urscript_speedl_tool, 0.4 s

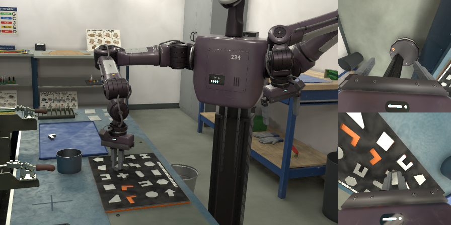R -163 557 1322, 0 100 0, -93 0 36, 15. L 401 341 1296, 17 96 20, -92 23 -32, 110. Base. Camera 621, 1 26 97, 100 -4 0

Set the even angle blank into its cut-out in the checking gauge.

speedl(in_tool([0.088, -0.084, 0.008, -0.02, 0.00, -0.70]), a=5) # right
rq_move(255) # right
speedl(in_tool([0.001, -0.001, 0.000, 0.00, 0.00, 0.00]), a=5) # left
rq_move(0) # left
set_base([0.000, 0.000, 0.000])
